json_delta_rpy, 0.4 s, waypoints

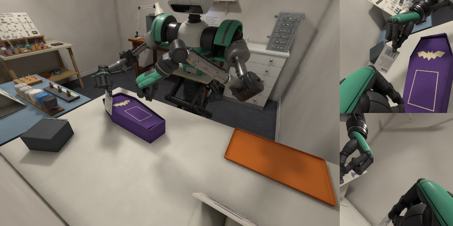R 610 -67 950, 45 72 -53, 33 42 85, 0, tips 9 45 123, 19 47 124, 6 45 64, -10 43 57, -21 42 52. L 546 89 959, -4 -7 -100, -59 81 -3, 0, tips 15 -37 124, 19 -48 125, 6 -44 68, -10 -41 61, -22 -40 55. Base. Camera 917 463 1272, -66 -47 -59, -59 80 3

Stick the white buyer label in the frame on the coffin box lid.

{"right": {"position": {"x": -70.1, "y": 54.8, "z": -19.3}, "rotation": {"roll": 4.1, "pitch": 0.0, "yaw": 15.3}, "thumb": {"thumb_x": 7.0, "thumb_y": 4.4, "thumb_z": -1.5}, "index": {"index_x": -0.5, "index_y": -4.2, "index_z": -2.6}, "middle": {"middle_x": 0.0, "middle_y": -1.1, "middle_z": 3.2}, "ring": {"ring_x": 0.0, "ring_y": -1.0, "ring_z": 2.1}, "little": {"little_x": 0.1, "little_y": -1.3, "little_z": 2.5}}, "left": {"position": {"x": 8.5, "y": -33.3, "z": -10.4}, "rotation": {"roll": 2.2, "pitch": 0.3, "yaw": -5.5}, "thumb": {"thumb_x": 0.8, "thumb_y": -4.2, "thumb_z": -0.4}, "index": {"index_x": -0.7, "index_y": -1.5, "index_z": 0.0}, "middle": {"middle_x": 0.0, "middle_y": 0.0, "middle_z": 0.7}, "ring": {"ring_x": -0.2, "ring_y": -0.1, "ring_z": 1.4}, "little": {"little_x": 0.4, "little_y": -0.1, "little_z": 0.2}}, "base": {"forward": 0.2, "left": 0.2, "turn_left": 0.1}}
